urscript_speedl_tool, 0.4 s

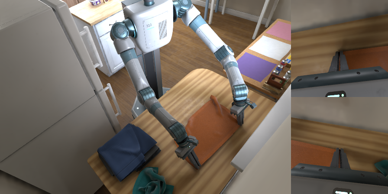R 159 1067 371, 40 82 -41, -72 0 -69, 6. L 477 1084 634, 19 96 -22, -75 0 -66, 6. Base. Camera 1882, -9 76 64, 99 12 0

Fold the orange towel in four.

speedl(in_tool([0.000, 0.000, 0.000, 0.00, 0.00, 0.00]), a=5) # right
rq_move(240) # right
speedl(in_tool([-0.001, 0.006, 0.000, 0.00, 0.00, 0.00]), a=5) # left
rq_move(241) # left
set_base([0.000, 0.000, 0.000])
